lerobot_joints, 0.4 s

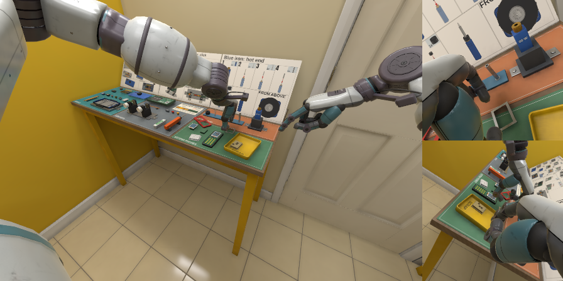R joints 116 28 -66 82 108 -76 -43, 794 35 103, -1 11 -99, -9 99 11, 0, tips 44 96 117, 40 136 150, 7 50 80. L joints -11 131 33 109 68 -47 80, 799 330 35, 2 0 -100, -97 -23 -2, 27, tips 24 -25 133, 25 -91 135, 9 -54 91. Torso joints 287. Camera 248 49 399, 67 45 -59, 56 -83 0
{"right_j1.pos": 116.5, "right_j2.pos": 28.0, "right_j3.pos": -66.4, "right_j4.pos": 82.2, "right_j5.pos": 108.4, "right_j6.pos": -75.6, "right_j7.pos": -43.4, "right_grip.pos": 0, "right_thumb_x.pos": 44.5, "right_thumb_y.pos": 96.0, "right_thumb_z.pos": 117.1, "right_index_x.pos": 40.0, "right_index_y.pos": 135.8, "right_index_z.pos": 149.5, "right_middle_x.pos": 7.4, "right_middle_y.pos": 50.1, "right_middle_z.pos": 80.1, "left_j1.pos": -10.6, "left_j2.pos": 130.5, "left_j3.pos": 32.8, "left_j4.pos": 109.5, "left_j5.pos": 67.8, "left_j6.pos": -47.0, "left_j7.pos": 80.0, "left_grip.pos": 23, "left_thumb_x.pos": 23.9, "left_thumb_y.pos": -25.1, "left_thumb_z.pos": 133.5, "left_index_x.pos": 24.7, "left_index_y.pos": -91.3, "left_index_z.pos": 134.6, "left_middle_x.pos": 8.9, "left_middle_y.pos": -54.0, "left_middle_z.pos": 91.4, "t1.pos": 287.0}

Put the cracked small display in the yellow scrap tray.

{"right_j1.pos": 116.4, "right_j2.pos": 28.0, "right_j3.pos": -66.4, "right_j4.pos": 82.1, "right_j5.pos": 108.4, "right_j6.pos": -75.6, "right_j7.pos": -43.5, "right_grip.pos": 0, "right_thumb_x.pos": 44.6, "right_thumb_y.pos": 96.0, "right_thumb_z.pos": 117.6, "right_index_x.pos": 40.3, "right_index_y.pos": 135.2, "right_index_z.pos": 149.9, "right_middle_x.pos": 7.4, "right_middle_y.pos": 50.1, "right_middle_z.pos": 80.2, "left_j1.pos": -4.5, "left_j2.pos": 122.7, "left_j3.pos": 29.0, "left_j4.pos": 115.9, "left_j5.pos": 67.5, "left_j6.pos": -45.3, "left_j7.pos": 70.4, "left_grip.pos": 23, "left_thumb_x.pos": 24.0, "left_thumb_y.pos": -25.1, "left_thumb_z.pos": 133.6, "left_index_x.pos": 24.7, "left_index_y.pos": -91.5, "left_index_z.pos": 134.7, "left_middle_x.pos": 8.9, "left_middle_y.pos": -53.9, "left_middle_z.pos": 92.7, "t1.pos": 287.0}
